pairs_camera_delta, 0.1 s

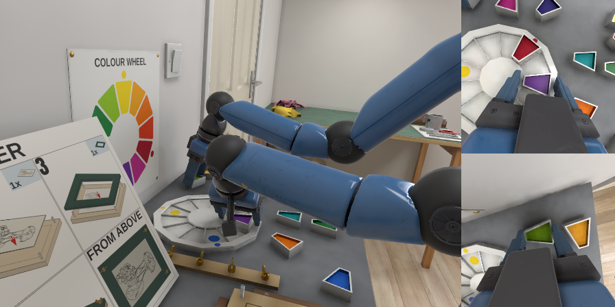R -104 67 935, -35 85 39, 38 -26 89, 55. L 21 135 727, 12 58 81, 96 15 -24, 70. Base. Camera 1182, 7 -95 -30

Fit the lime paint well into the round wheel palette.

R: position x=+1 y=-19 z=-9 rotation rx=+0.1 ry=-1.4 rz=-0.5 grip=-11 | L: position x=+6 y=-18 z=-9 rotation rx=-0.1 ry=+1.4 rz=+0.4
